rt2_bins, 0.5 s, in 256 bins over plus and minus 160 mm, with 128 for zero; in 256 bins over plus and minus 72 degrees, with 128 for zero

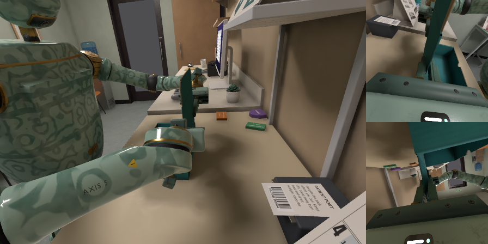R 530 -103 132, 2 94 -34, -100 2 -1, 7. L 537 43 132, -6 -94 -35, -100 7 0, 8. Base. Camera 590 -533 364, -13 90 -42, 99 11 -9

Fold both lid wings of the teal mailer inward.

0 117 96 128 128 129 124 79 120 166 128 128 128 127 79 128 128 128
